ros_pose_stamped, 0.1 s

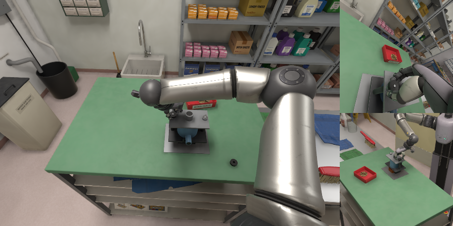R 503 -195 155, 0 0 -100, 44 -90 0, 19, tips 10 22 104, 20 53 105, 6 56 106, -8 37 47. Base. Head -22 48. Camera 126 -31 619, 62 -25 -74, -38 -93 0
pose: {position: {x: 0.5031, y: -0.1948, z: 0.1545}, orientation: {x: 0.974, y: 0.227, z: 0.001, w: 0.001}}
gripper: {position: 0.0194}
thumb: {thumb_x: 0.0101, thumb_y: 0.0224, thumb_z: 0.1041}
index: {index_x: 0.0202, index_y: 0.0527, index_z: 0.1052}
middle: {middle_x: 0.0061, middle_y: 0.0559, middle_z: 0.1057}
ring: {ring_x: -0.0083, ring_y: 0.0365, ring_z: 0.0467}
base: {forward: 0.0000, left: 0.0000, turn_left: 0.000}
head: {pan: -0.385, tilt: 0.837}

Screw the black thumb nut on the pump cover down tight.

pose: {position: {x: 0.5013, y: -0.1947, z: 0.1546}, orientation: {x: 0.974, y: 0.226, z: 0.000, w: 0.000}}
gripper: {position: 0.0059}
thumb: {thumb_x: 0.0092, thumb_y: 0.0224, thumb_z: 0.1041}
index: {index_x: 0.0202, index_y: 0.0518, index_z: 0.1052}
middle: {middle_x: 0.0061, middle_y: 0.0549, middle_z: 0.1057}
ring: {ring_x: -0.0082, ring_y: 0.0365, ring_z: 0.0467}
base: {forward: -0.0001, left: 0.0002, turn_left: 0.000}
